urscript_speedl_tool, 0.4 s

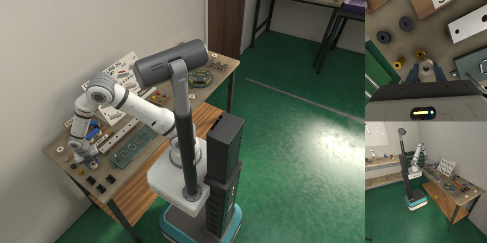R -571 1096 698, -1 100 0, 85 1 53, 38. Base. Camera 1136, -6 75 66, 100 8 0

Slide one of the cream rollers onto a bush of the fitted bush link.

speedl(in_tool([0.043, 0.133, -0.134, 0.00, 0.00, 0.00]), a=5)
rq_move(186)
set_base([0.000, 0.000, 0.000])
